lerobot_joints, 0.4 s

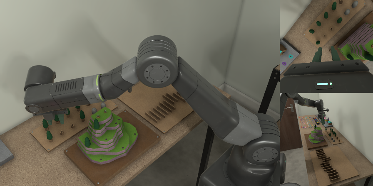R joints -44 55 50 -12 75 87, 612 386 129, 14 -13 -98, -64 -77 1, 30. Torso joints 467. Base. Camera -143 697 972, 53 -50 -68, -69 -72 -1
{"j1.pos": -44.0, "j2.pos": 54.7, "j3.pos": 50.3, "j4.pos": -11.5, "j5.pos": 74.5, "j6.pos": 86.8, "grip.pos": 27, "t1.pos": 466.6, "forward.pos": 0.0, "left.pos": 0.0, "turn_left.pos": 0.0}

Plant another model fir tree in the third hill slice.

{"j1.pos": -43.4, "j2.pos": 63.0, "j3.pos": 40.0, "j4.pos": -11.5, "j5.pos": 75.9, "j6.pos": 85.8, "grip.pos": 27, "t1.pos": 466.6, "forward.pos": 0.0, "left.pos": 0.0, "turn_left.pos": 0.0}
